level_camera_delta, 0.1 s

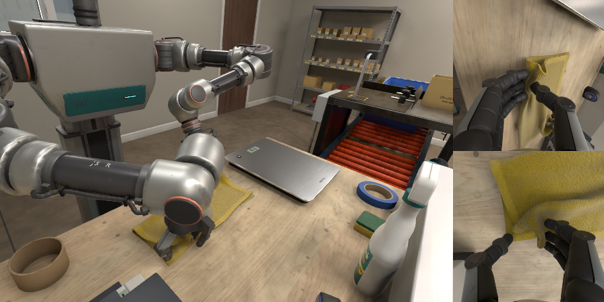R -63 418 353, -15 98 15, 64 -1 77, 54, tips 0 -36 145, 23 35 146, 0 35 146, -23 34 147. L -19 409 611, 41 85 -33, 66 -53 -53, 7, tips 0 12 145, 23 -9 146, 0 -13 148, -23 -10 146. Camera 445, 4 46 89, 100 -8 0

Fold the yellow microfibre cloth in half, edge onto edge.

R502497502500500499489t500508500i500492500m500492500r500491499 L500500500500500500493t500497499i500500500m500503499r500500499
